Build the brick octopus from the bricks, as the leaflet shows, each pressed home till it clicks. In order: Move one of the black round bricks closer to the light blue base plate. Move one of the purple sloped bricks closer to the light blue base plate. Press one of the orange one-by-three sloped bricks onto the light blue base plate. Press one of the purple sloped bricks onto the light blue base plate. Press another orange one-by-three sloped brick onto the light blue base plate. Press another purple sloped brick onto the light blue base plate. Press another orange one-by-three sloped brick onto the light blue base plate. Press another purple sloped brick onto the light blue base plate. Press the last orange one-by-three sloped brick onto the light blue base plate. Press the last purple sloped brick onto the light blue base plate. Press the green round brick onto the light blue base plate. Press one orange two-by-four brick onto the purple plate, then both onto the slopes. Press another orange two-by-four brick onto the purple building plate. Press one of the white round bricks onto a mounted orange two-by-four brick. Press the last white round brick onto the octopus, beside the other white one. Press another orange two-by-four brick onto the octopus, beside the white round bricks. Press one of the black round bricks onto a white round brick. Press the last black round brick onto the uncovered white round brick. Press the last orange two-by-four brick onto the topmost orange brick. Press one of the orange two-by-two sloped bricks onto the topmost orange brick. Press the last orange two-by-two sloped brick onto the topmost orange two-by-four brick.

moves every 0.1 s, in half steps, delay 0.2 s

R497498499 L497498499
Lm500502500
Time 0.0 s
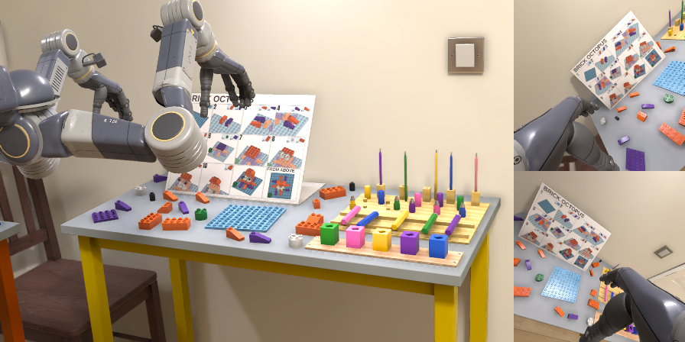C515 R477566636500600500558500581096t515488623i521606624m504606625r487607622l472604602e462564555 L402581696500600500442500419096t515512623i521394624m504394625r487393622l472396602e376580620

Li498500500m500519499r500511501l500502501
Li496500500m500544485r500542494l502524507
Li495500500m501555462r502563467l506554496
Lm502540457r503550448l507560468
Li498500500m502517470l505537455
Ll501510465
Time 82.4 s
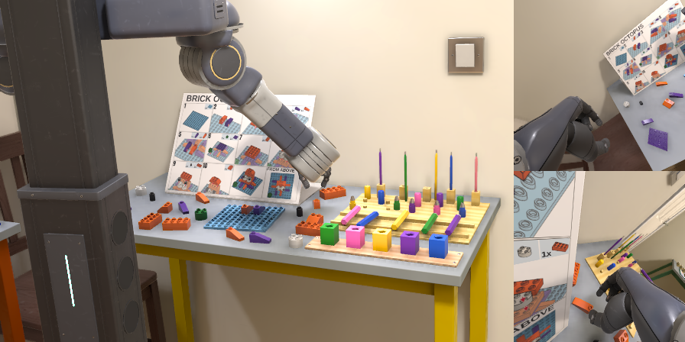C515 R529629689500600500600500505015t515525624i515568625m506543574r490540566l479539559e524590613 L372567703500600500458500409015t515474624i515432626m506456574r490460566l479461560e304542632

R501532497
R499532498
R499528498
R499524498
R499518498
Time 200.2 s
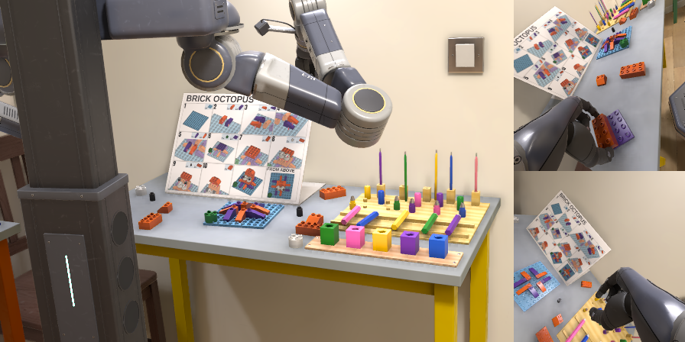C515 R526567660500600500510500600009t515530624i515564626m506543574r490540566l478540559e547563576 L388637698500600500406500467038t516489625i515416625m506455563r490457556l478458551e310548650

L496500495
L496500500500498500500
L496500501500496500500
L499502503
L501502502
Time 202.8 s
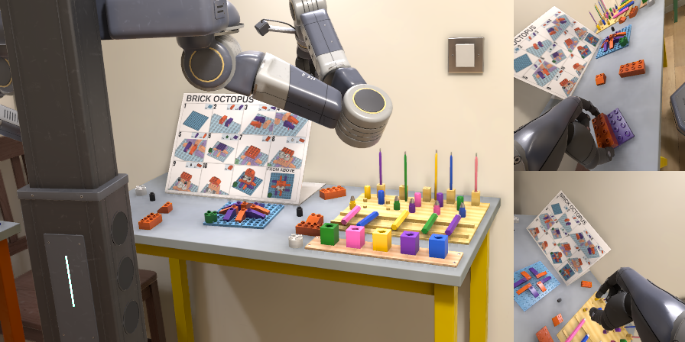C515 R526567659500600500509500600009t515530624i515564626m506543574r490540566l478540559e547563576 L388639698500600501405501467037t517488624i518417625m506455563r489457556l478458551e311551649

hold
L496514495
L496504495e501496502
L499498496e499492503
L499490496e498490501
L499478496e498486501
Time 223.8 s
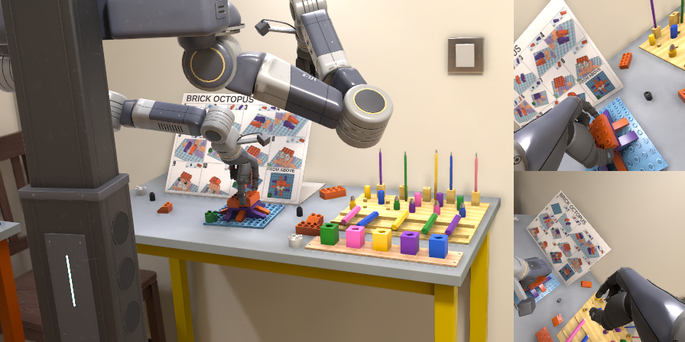C515 R526567660500600500510500600009t515530624i515564626m506543574r490540566l478540559e547563576 L486631678500600500464500407039t515490624i515417625m506455563r489457556l478458551e402571679

L494502500500498500500
L497502503500500500500
L499502503500504500500
L501502502
L502502499
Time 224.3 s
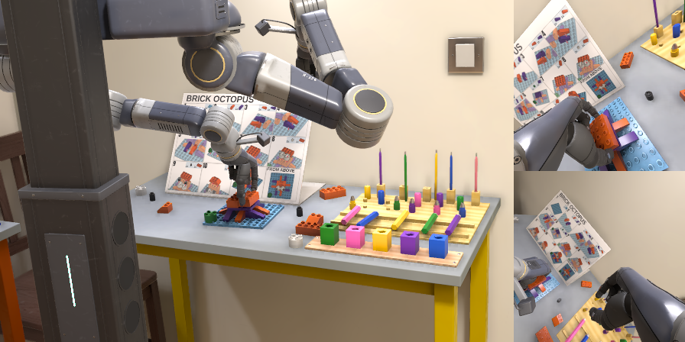C515 R526567660500600500510500600009t515530624i515564626m506543574r490540566l478540559e547563576 L486631678500600500465500406039t515490624i515417625m506455563r489457556l478458551e402571679

L501502497500498500500
L500502494500494500500
hold
L497504497499502498500
L496504500
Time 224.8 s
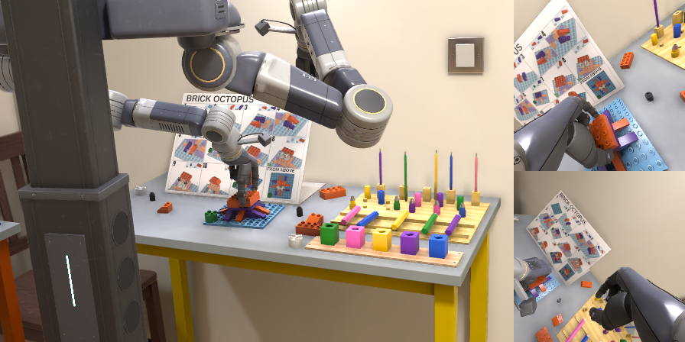C515 R526567660500600500510500600009t515530624i515564626m506543574r490540566l478540559e547563576 L486631678500600500466500406039t514490624i515417625m506455563r489457556l478458551e403571679

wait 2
Lt502477497i502522497r500500501
Lt503464493i503535492l501501501
L497510499t504459490i504540489
L496516500t504458489i505541488
L496520500r500500499
L494524500l500499499
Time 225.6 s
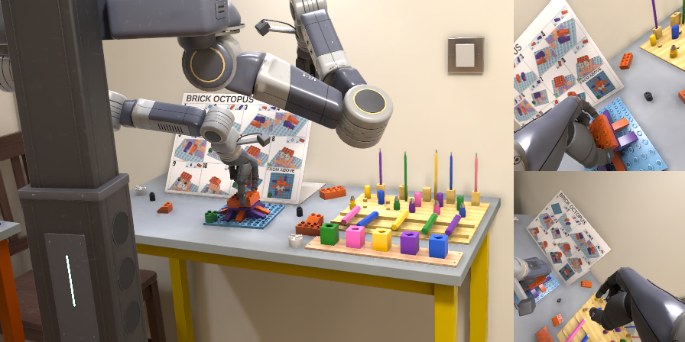C515 R526567660500600500510500600009t515530624i515564626m506543574r490540566l478540559e547563576 L487631678501600500465500406038t514490624i513418625m506455563r490457557l478459551e402571679

L496526500
L496526500
hold
hold
L495514498
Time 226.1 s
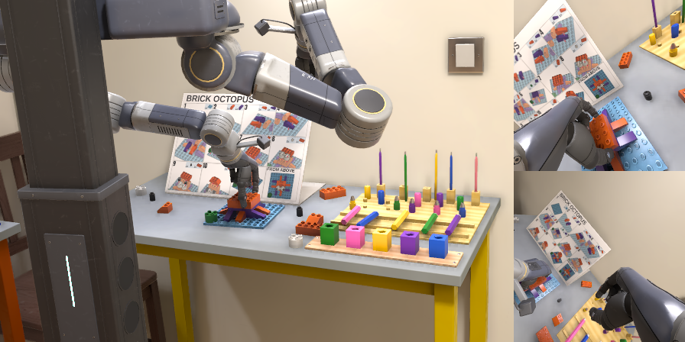C515 R526567659500600500510500600009t515530624i515564626m506543574r490540566l478540559e547563577 L487632678501600500465501406038t515490624i515418625m506455563r490457556l478458551e402572678

L493506498t502468494i503531494
L495504498501500502500t501489499i501511499
Lt500501500i500499500
Lt500502500i500498500
Lt500503500i500498500
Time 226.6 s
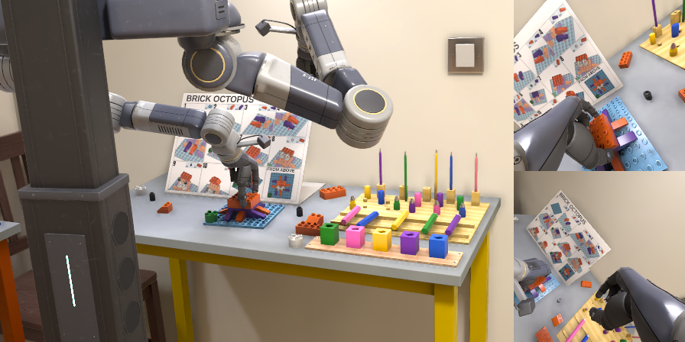C515 R526567660500600500510500600009t515530624i515564626m506543574r490540566l478540559e547564577 L487632678500600500465500406039t515490624i515418625m506455563r490457556l478458551e402572679

Lt500504500i500497500
Lt500505500i500494500m500501505r500502504l500502503
Lt500503500i500496500m500502507r500501504
Lt500501500i500499500m500502508r500502507l501502506
Lm500500506r500500504l501501503
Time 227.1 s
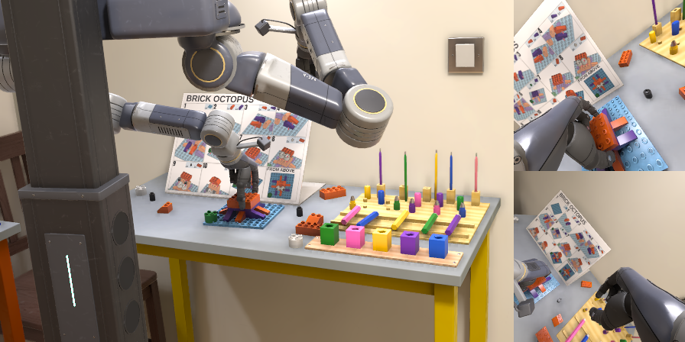C515 R526567660500600500510500600009t515530624i515564626m506543574r490540566l478540559e547563577 L486633678500600500465500406047t515495624i515412625m506455564r490458557l478458551e402572678

Lt499499500r500500503
L498494501m500499502r500500502l500500502e501490504
L498488501t500499500r500500502
L497480499r500500502
L497474499l501500502
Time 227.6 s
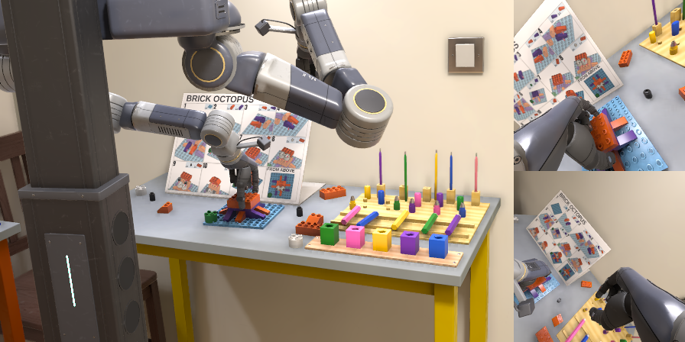C515 R526567660500600500510500600009t515530624i515564626m506543574r490540566l478540559e547563576 L486633678500600500465500406048t515496624i515411625m506457573r490459563l478461556e402571679

L497468499r500501501
L497468499r500501501
L497472499
L497480499
L497490499
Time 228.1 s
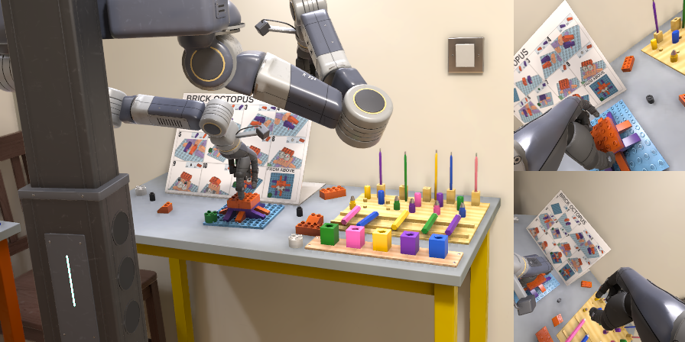C515 R526567660500600500510500600009t515530624i515564626m506543574r490540566l478540559e546563576 L486626678500600500465500406047t515496624i515411625m506456574r490459566l479461559e402569680

hold
hold
L502482493t500495500i500505500
L507468480t500487500i500513500e518482502
L520472458500502500500t500490500i500510500r500500499l500500499e536484493
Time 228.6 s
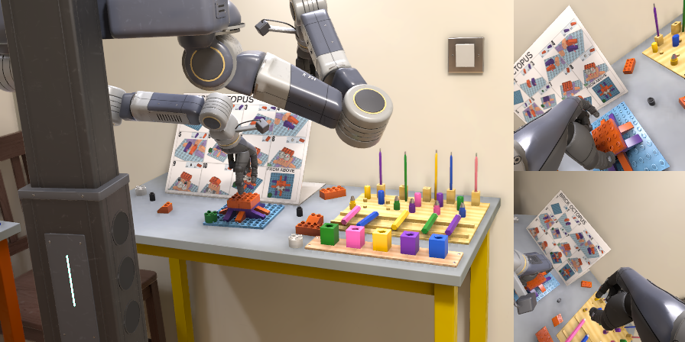C515 R526567660500600500510500600009t515530624i515564626m506543574r490540566l478540559e546563576 L486623678500600500465500406047t515496624i515411625m506456574r490460566l479461559e402568680

L529482437t500498500i500502500r500499500l500501500e550492480
L537492424500502500500t500498500i500502500r500500501e559498469
L540502416500504500500t500498500r500500501l500500501e563500458
L540506414t500496500i500503500e563502452
L540508414500502500500t501488499i501513499m500500499r500500498l500499499e561502448
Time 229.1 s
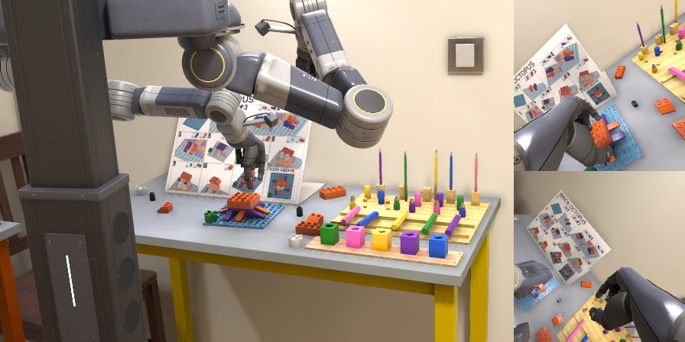C515 R526567660500600500510500600009t515530624i515564626m506543574r490540566l478540559e547563576 L492617668500600500464500407033t515487624i515421625m506456574r490460566l479461559e413565677

L540508414500504500500t500499500i500501500m500500501r500500499l501500500e560500445
L541506413499504498500m500500501e555496442
L542510415r500500501
L539514418500502500500
L530522433500504500500
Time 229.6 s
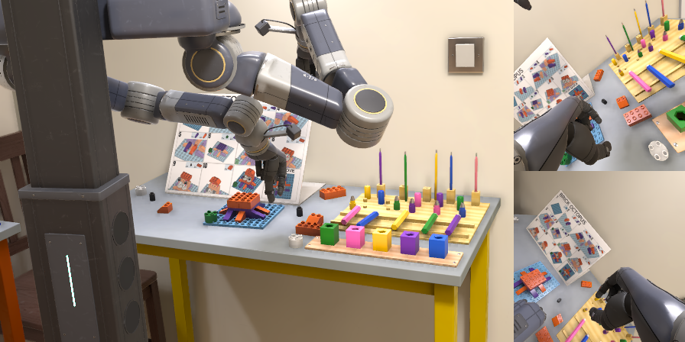C515 R526567660500600500510500600009t515530624i515564626m506543574r490540566l478540559e547563577 L505620642500600500461500408025t515481624i515426625m506456574r490460565l479461560e430565662

L522528451
L513530472
L503524486
L498514494
L497504499
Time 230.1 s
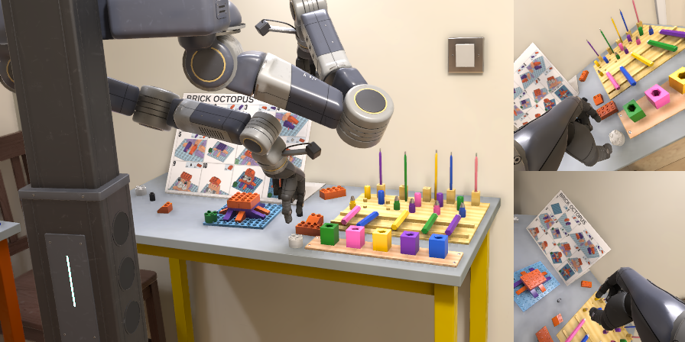C515 R526567660500600500510500600009t515530624i515564626m506543574r490540566l478540559e547563577 L513626626499600500459500409028t515483624i515424625m506456575r490460566l479461560e439566647

hold
hold
L497512497502502499500
L496526495502504499500
L497532497e496508495
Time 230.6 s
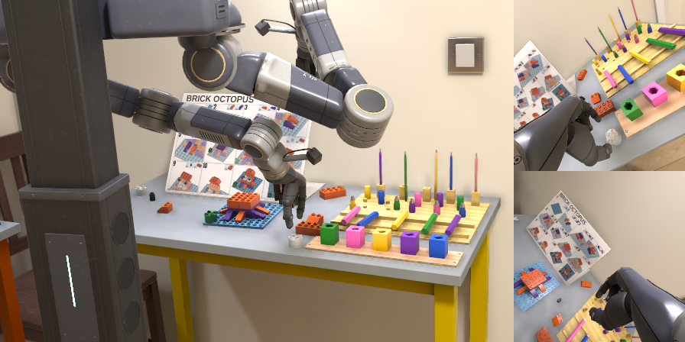C515 R526567660500600500510500600009t515530624i515564626m506543574r490540566l478540559e547563577 L514629625500600500459500409028t515483624i515424625m506456575r490460566l479461560e439567646

L497530499499502498500e499506496
L497528497
L496524500500500500500
L497518499
L497510499
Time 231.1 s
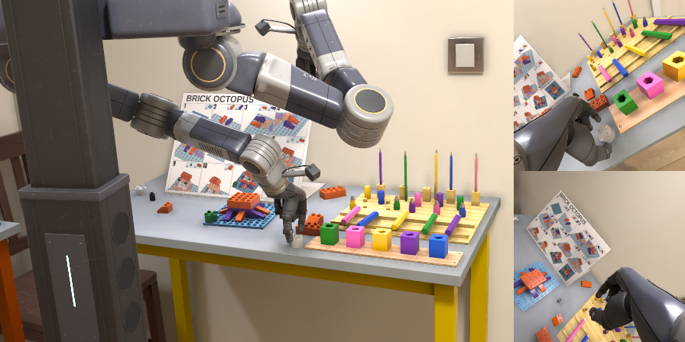C515 R526567660500600500510500600009t515530624i515564626m506543574r490540566l478540559e547563577 L513637625500600500457500410028t515483624i515424625m506456575r490460566l479461560e438570645

L497504499
hold
hold
Lt500496500i500504500
Lt500495500i500505500
Lt500495500
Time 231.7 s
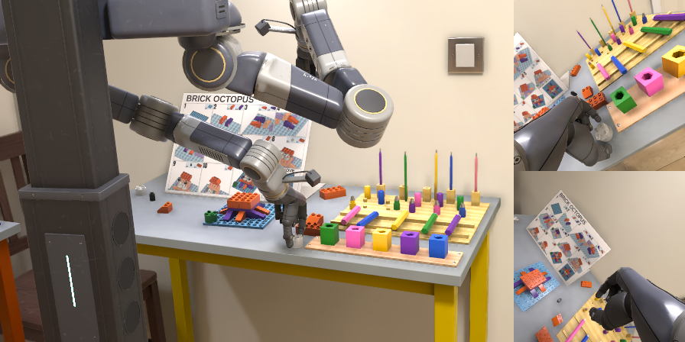C515 R526567660500600500510500600009t515530624i515564626m506543574r490540566l478540559e547563577 L513640625500600500457500410028t515483624i515424625m506456575r490460566l479461560e438571644

Lt500496500i500505500
Lt500496500i500504500
Li500505500
Lt500496500i500505500
Li500504499m500500499
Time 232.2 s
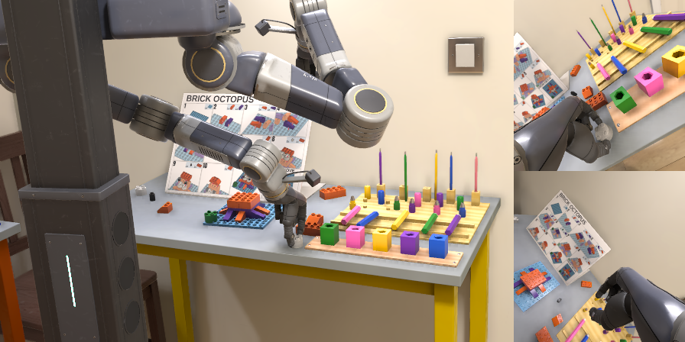C515 R526567660500600500510500600009t515530624i515564626m506543574r490540566l478540559e547563577 L513640625500600500457500410018t515476624i515431625m506456575r490460566l479461560e438571644

Lt501490498i502510497m500500497r500500497l500500498
Lt501484495i502516495l500500497
Lt501483495m500500497r500500497
Lt501482495i502516495m500500497r500500497l501500497
Lt501483496m500500497r500500497
Lm500500497r500500497l501499498
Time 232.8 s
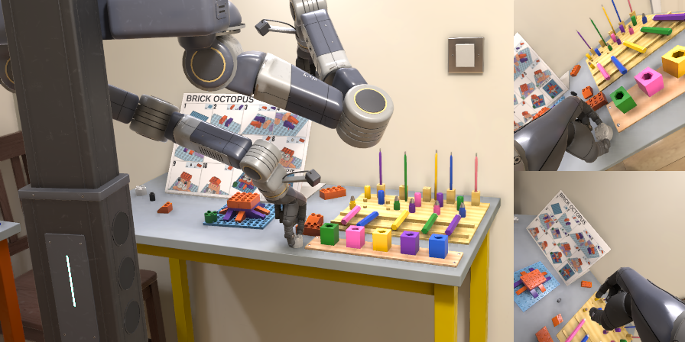C515 R526567660500600500510500600009t515530624i515564626m506543574r490540566l478540559e547563577 L513640625500600500457500410015t515475624i515433625m507456571r490460563l479461557e438571644

Lm500500497r500500497l500500498
hold
L497492499m500500497r500499497l500500498
L497484499
L497476499m500500497
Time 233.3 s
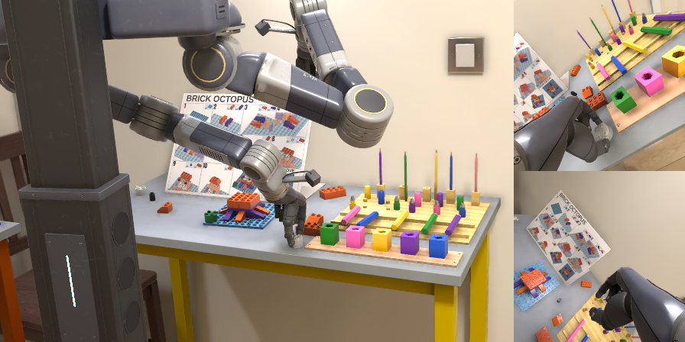C515 R526567660500600500510500600009t515530624i515564626m506543574r490540566l478540559e547563577 L513640625500600500457500410015t515474624i515433625m507456567r490460559l479461554e438571644

L497472499m500499498r499499499l500499499
L499466498
L498462501
L492458507r500498499l500499499
L484456519e494482530
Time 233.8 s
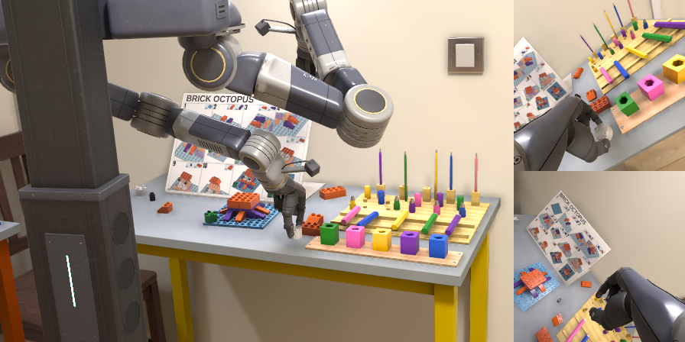C515 R526567660500600500510500600009t515530624i515564626m506543574r490540566l478540559e547563577 L513634625500600500457500410015t515474624i515433625m507455563r490459557l479460552e438569646

L469460542500498500500e481486550
L455468562e463496566
L447478574500496500500e451502568
L445486579e444506565
L443488580500496500500e438504562
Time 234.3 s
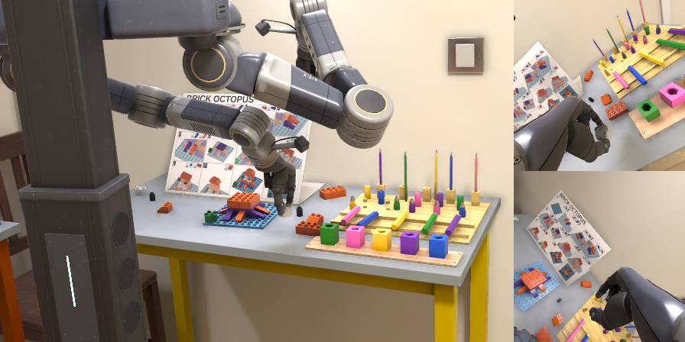C515 R526567660500600500510500600009t515530624i515564626m506543574r490540566l478540559e547563577 L507623634500600500458500409015t515474624i515433625m507455563r490457556l478459551e433566657

L442488578501496502500e436502557
L444488577501496502500e434500551
L445490579500496500500e433498548
L445492579500496500500e429496545
L446496577500496500500
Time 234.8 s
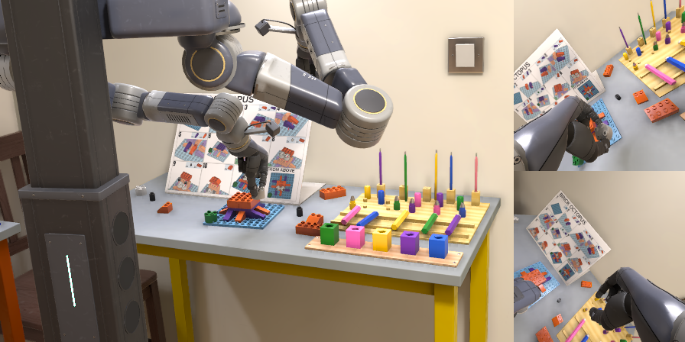C515 R526567660500600500510500600009t515530624i515564626m506543574r490540566l478540559e546563576 L492619656500600500462500408015t515474624i515433625m507455563r490457556l478459551e415567674

L452506566
L463518549501498502500
L479524528501498502500
L490524513
L495514504
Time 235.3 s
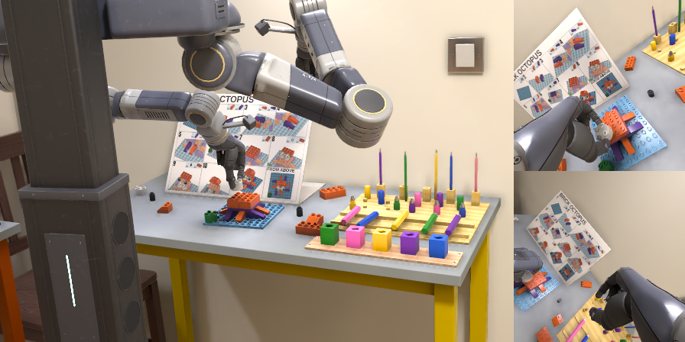C515 R526567660500600500509500600009t515530624i515564626m506543574r490540566l478540559e547563576 L479620675500600500464500407015t515474624i515433625m507455563r490457556l478459551e397568683

L497504499
hold
hold
L497502499
L498504501
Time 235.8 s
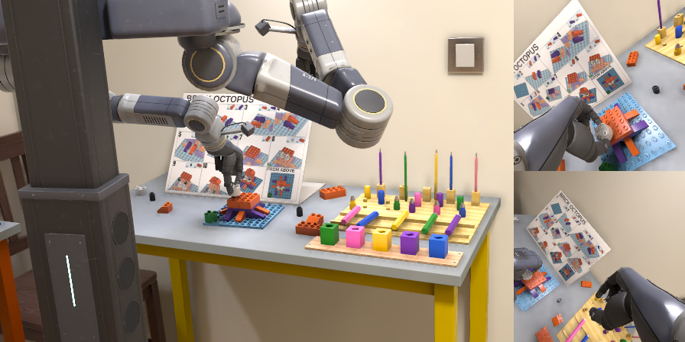C515 R526567660500600500510500600009t515530624i515564626m506543574r490540566l478540559e547563576 L478624677500600500465500406015t515474624i515433625m507455563r490457556l478459551e395570682

L498506501e501496502
L497508499
L499506498
L499504498499498498500
L497500499499496498500
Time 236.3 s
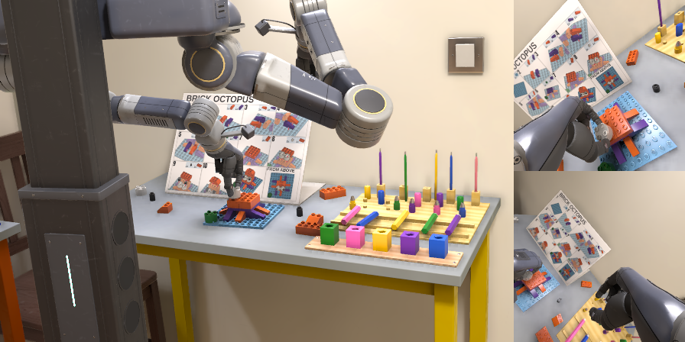C515 R526567660500600500510500600009t515530624i515564626m506543574r490540566l478540559e547563576 L478626677499600500465500406015t515474624i515433625m507455563r490457556l478459551e395569682

L496500501500494500500
L498500501500500500500
L501500497502508499500
L499500496502508499500
L496500495500504500500
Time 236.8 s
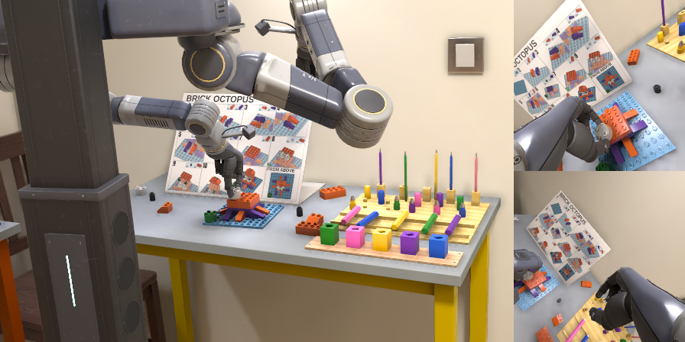C515 R526567660500600500510500600009t515530624i515564626m506543574r490540566l478540559e546563576 L478626677500600500467500406015t514475624i515433625m507455563r490457556l478459551e395570682

L496500495500496500500
L495500498500492500500
L494500500500494500500
L494500502
L497502503500506500500
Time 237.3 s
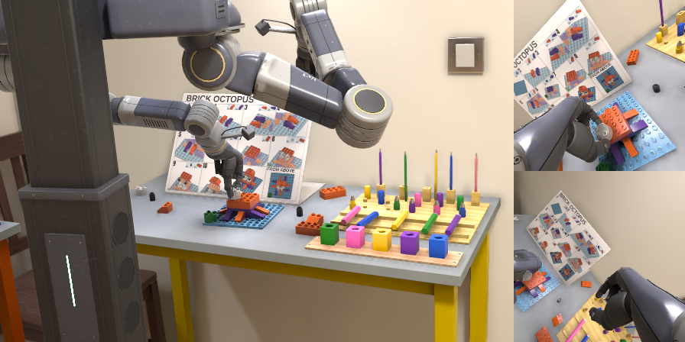C515 R526567660500600500510500600009t515530624i515564626m506543574r490540566l478540559e546563576 L477626677500600500466500406015t515474624i515433625m507455563r490457556l478459551e395570682

L501502504500510500500
L503500501
L503502497500498500500
L502502495500492500500
L498502494500490500500
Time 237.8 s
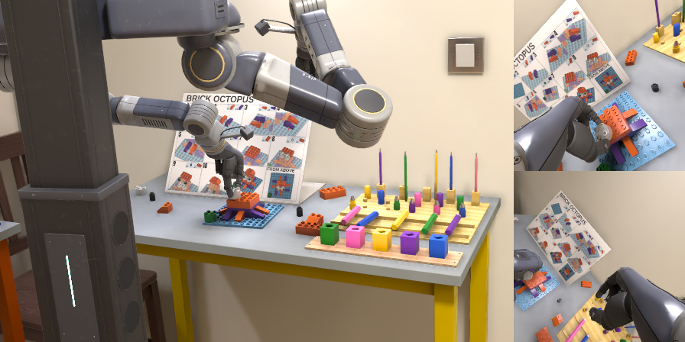C515 R526567660500600500510500600009t515530624i515564626m506543574r490540566l478540559e547563576 L478626677500600500463500407015t515474624i515433625m507455563r490457556l478459551e394570682

L496502495499498498500t503483495i502516496
L495502498500504500500e493494505
L496502500500504500500
hold
hold
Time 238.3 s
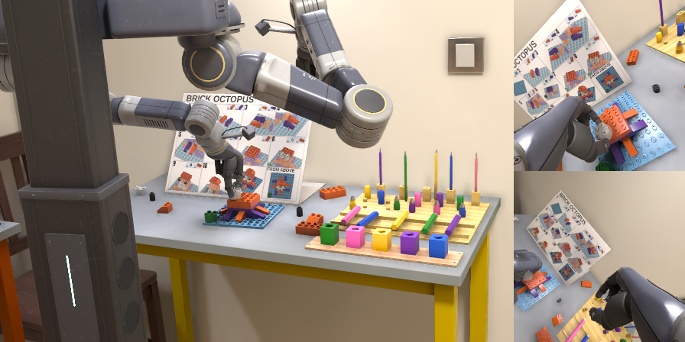C515 R526567660500600500510500600009t515530624i515564626m506543574r490540566l478540559e546563576 L478626677500600500466500406015t515474624i515433625m507455563r490457556l478459551e395570682

Lt503479494i504520494
L497504499t504468488i506531487r500500501l500500501
L497508499t505463484i507536483
L497514499t505462484r499500500
L496520500r500500499l501499499
L496522500i507536483
L497524499
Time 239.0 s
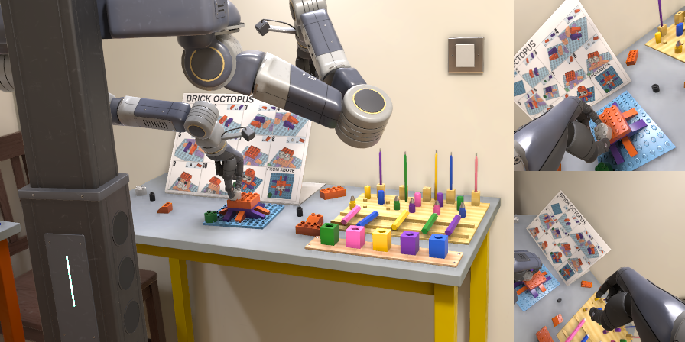C515 R526567660500600500510500600009t515530624i515564626m506543574r490540566l478540559e546563576 L478627677501600500465500406014t515473624i515434625m507455563r490457557l478459552e395570682

L497528499
hold
hold
L496516500
L496506500t503471490i505528489
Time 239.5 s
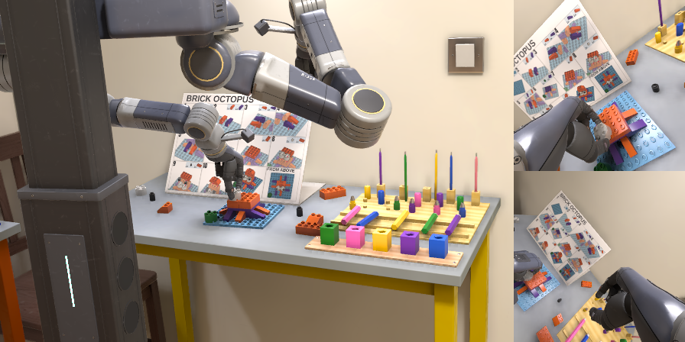C515 R525567659500600500510500600009t515530624i515564626m506543574r490540566l478540559e546563576 L478628677501600501465501406014t515473624i515434625m507455563r490457556l478458551e395571681

L496504500t501490498i502510498
Lt500501500i500499500
Lt500502500i500498500
Lt500502500i500497500
Lt500503500i500497500
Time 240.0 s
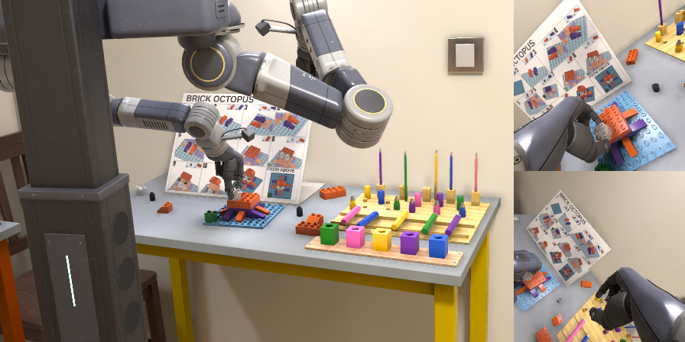C515 R526567660500600500510500600009t515530624i515564626m506543574r490540566l478540559e546563576 L478627677500600500465500406017t515476624i515432625m507455563r490457556l478458551e395571682

Lt500506500i500493500m500501505r500502504l500502504
Lt500504500i499492500m500500506r500501504l500501503
Lt500502500i499492501m500500506r500502507l501502506
Li499494501m500500506l500501503
L499498498i500501500r500500503l500500503
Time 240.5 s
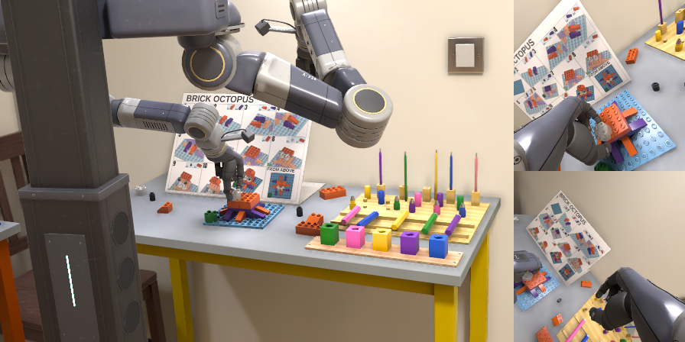C515 R526567660500600500510500600009t515530624i515564626m506543574r490540566l478540559e546563576 L477628677500600500465500406026t515481624i515425625m507456568r490458560l478459554e395571681

L499492498i500504500m499501503r500500502l500500502
L497486499m499501502r500500502
L497480499e503486507
L497476499i500501500m500500501r500500501l500500501
L499470498r500500501
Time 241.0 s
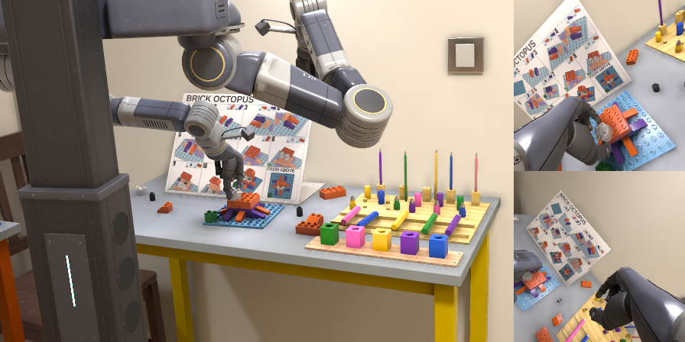C515 R526567660500600500510500600009t515530624i515564626m506543574r490540566l478540559e546563576 L477626677500600500465500406025t515481624i515425626m506457574r490460565l478460558e395571682

L499468498
L497474499l501501501
L496478500
L490470506
L479462517500502500500t500502500i500498500
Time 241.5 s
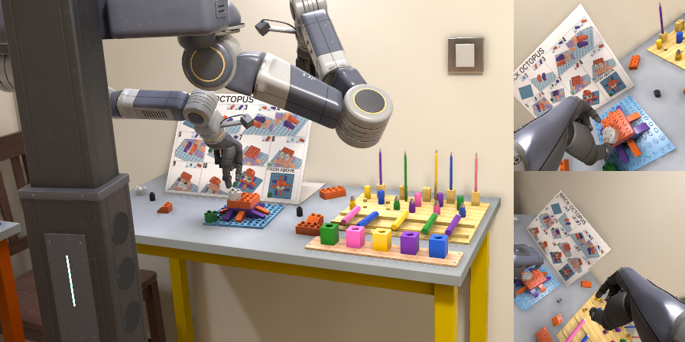C515 R526567660500600500510500600009t515530624i515564626m506543574r490540566l478540559e546563576 L478619677500600500465500406025t515481624i515425626m506457574r490460566l478461559e395568683

L456468536e450480521
L437480552500502500500e424482521
L428492562500502500500e411492513
L424500564500504500500e405496505
L424506564e405496498
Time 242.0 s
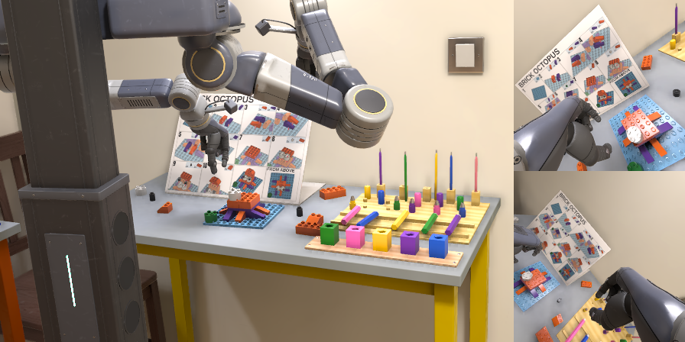C515 R526567660500600500510500600009t515530624i515564626m506543574r490540566l478540559e547563576 L467612687500600500464500407028t515483624i515423626m506457574r490460566l479461560e385564687

L426508563500502500500e408494490
L426510563500504500500e413492485
L426510563e416490481
L425510566500502500500e423490478
L424510564500504500500e429486476
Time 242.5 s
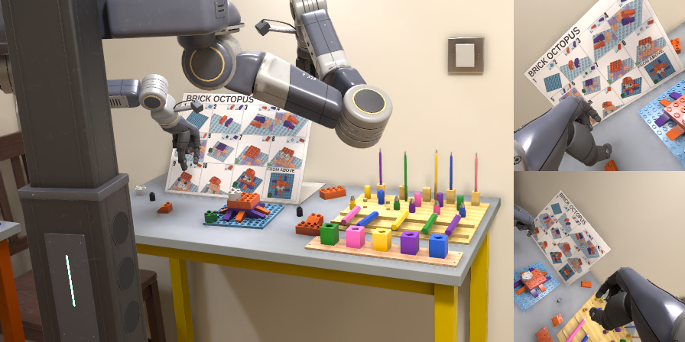C515 R526567660500600500510500600009t515530624i515564626m506543574r490540566l478540559e546563576 L446614705500600500461500408028t515483624i515423626m506457574r490460566l479461560e359562686

L426510563e434488474
L426508565502502499500e442488473
L426510563500502500500e449486475
L426512563500504500500e456486476
L426518563e466490479
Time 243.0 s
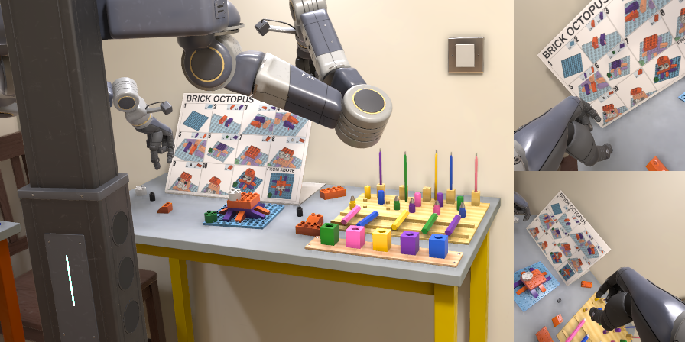C515 R526567660500600500510500600009t515530624i515564626m506543574r490540566l478540559e546563576 L428616721500600500458500409028t515483624i515423626m506457574r490460566l479461560e339559679

L429522560e474494482
L443530548500502500500e484502487
L458536536e495508493
L476534520e500512496
L490526506502500499500e503512497
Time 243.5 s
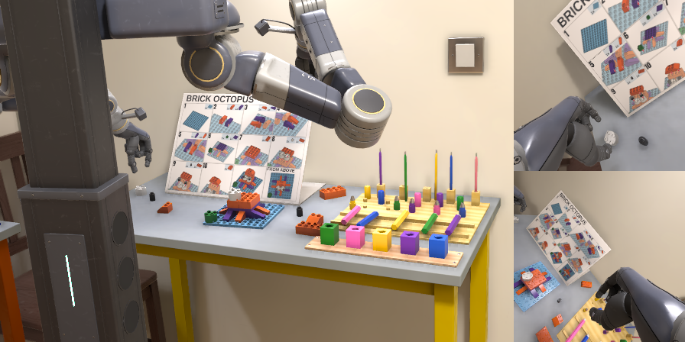C515 R526567660500600500510500600009t515530624i515564626m506543574r490540566l478540559e546564576 L408624738500600499456500410028t515483624i515423626m506457574r490460566l479461560e331557673

L497514499e504508500
Le503504501
hold
hold
hold
hold
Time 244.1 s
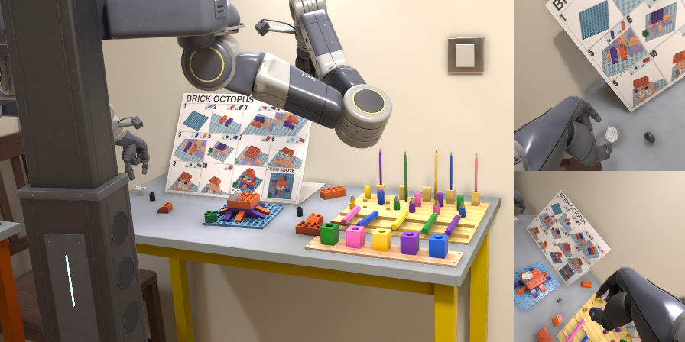C515 R526567660500600500510500600009t515530624i515564626m506543574r490540566l478540559e546564576 L406628740500600500456500410028t515483624i515423626m506457574r490460566l479461560e331559672

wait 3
L502514499
L502528499500502500500
L502532499
L500530500
L499528498
L499524496
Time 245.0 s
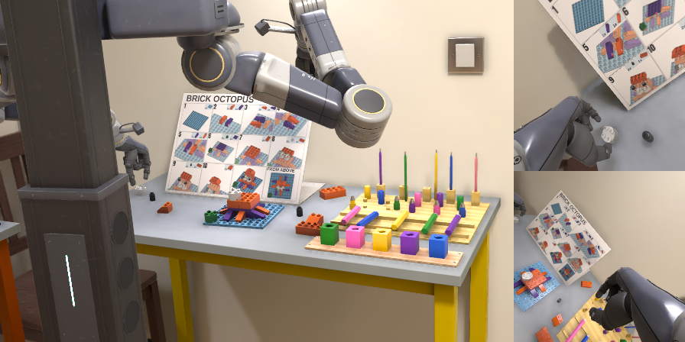C515 R526567660500600500510500600009t515530624i515564626m506543574r490540566l478540559e546564576 L406633741500600500455500411028t515483624i515423626m506457574r490460566l479461560e332562672

L499518496
L499510498
L500504500
hold
hold
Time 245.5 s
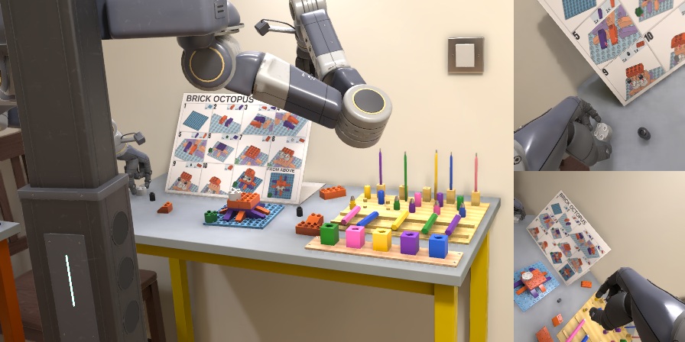C515 R526567660500600500510500600009t515530624i515564626m506543574r490540566l478540559e546564576 L406639740500600500455500411028t515483624i515423626m506457574r490460566l479461560e334565671

Lt500496500i500505500
Lt500495500i500506500
Lt500495500i500506500
Lt500496500i500506500
Lt500496500i500506500
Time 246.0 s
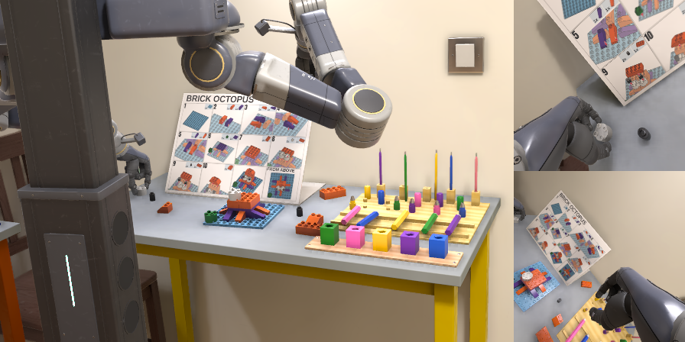C515 R526567660500600500510500600009t515530624i515564626m506543574r490540566l478540559e546564576 L406640741500600500455500411022t515479624i515428626m506457574r490460566l479461560e334565671

Li500506500
Lt500501500i500502499
Lt501494499i501508498m500500499r500500499l500500499
Lt501487497i502513496m500500497r500500497l500500497
Lt502482495i503517495l501500497
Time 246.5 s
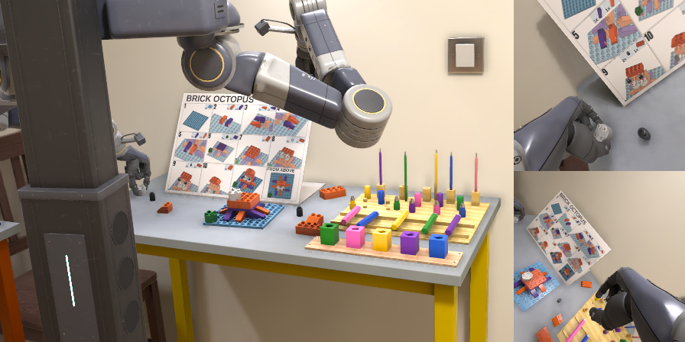C515 R526567660500600500510500600009t515530624i515564626m506543574r490540566l478540559e546564576 L406640741500600500455500411018t515477624i515433626m506457574r490460566l479461560e334565671

Li502516495m500500497r500500497
Lt501483496m500500497r500500497l501499497
Li502517495m500500497
Lm500500497r500500497l500500498
Lm500500497r500500497l500500498
